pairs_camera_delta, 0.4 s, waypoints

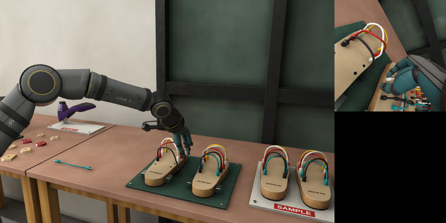R 62 138 902, 22 97 13, 48 -23 85, 9, tips 13 24 104, 13 55 105, 5 36 62. Base. Camera 454, -1 -97 -26

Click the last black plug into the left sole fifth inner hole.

position x=-13 y=+11 z=+1 rotation rx=+6.7 ry=-1.0 rz=+10.2 grip=-3 thumb thumb_x=+0 thumb_y=+4 thumb_z=-1 index index_x=+0 index_y=-3 index_z=+0 middle middle_x=+0 middle_y=+0 middle_z=+0 | base forward=+0 left=+0 turn_left=+0.0
